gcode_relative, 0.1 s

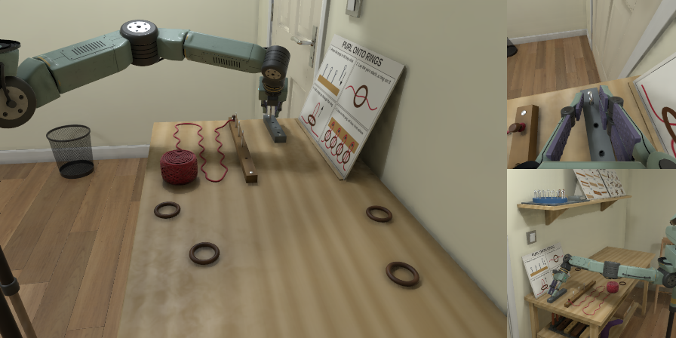R 946 -29 57, 40 52 -75, 79 -61 0, 26. Base. Camera 221 -908 462, 53 70 -49, 81 -59 4

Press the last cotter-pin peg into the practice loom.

G91 G1 X0.5 Y0.1 Z0.2
